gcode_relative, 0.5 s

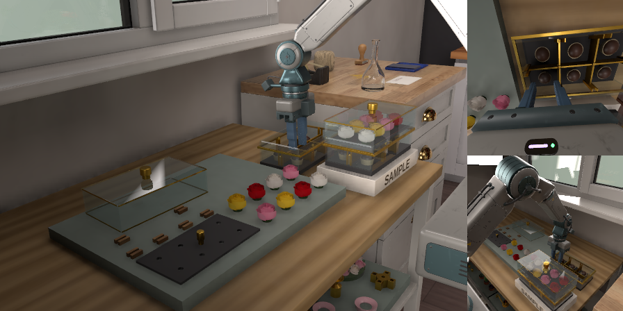R 570 -56 71, -6 0 -100, 1 -100 0, 36. Base. Camera -43 949 480, 59 -72 -35, -78 -62 -4

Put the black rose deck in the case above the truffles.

G91 G1 X-16.4 Y88.3 Z38.8 A0.0 B-0.4 C0.0 S34.2
